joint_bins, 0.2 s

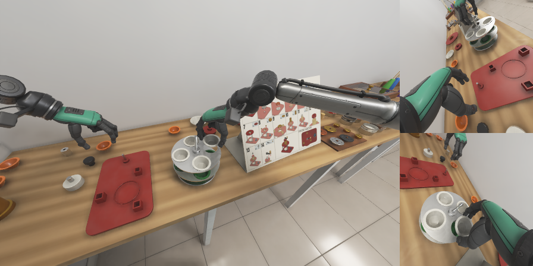R joints 102 48 -88 114 86 -57 13, 475 -38 137, 1 1 -100, 58 82 2, 53, tips 15 12 124, 24 79 126, 6 80 125, -10 40 62, -22 40 56. L joints 54 76 -36 98 109 -77 -47, 479 340 122, 0 0 -100, -46 89 0, 63, tips 15 -8 125, 24 -86 126, 6 -86 125, -10 -40 66, -22 -39 59. Torso joints 236. Base. Head 0 32. Camera 148 0 437, 77 0 -64, 0 -100 0

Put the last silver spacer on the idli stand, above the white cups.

128 128 128 128 128 128 128 102 128 128 128 128 128 128 128 128 128 128 128 128 128 128 128 126 136 121 104 132 140 120 167 128 128 128 128 128 128 128 128 128 128 128 128 128 128 128 129 128 128 128 128 128
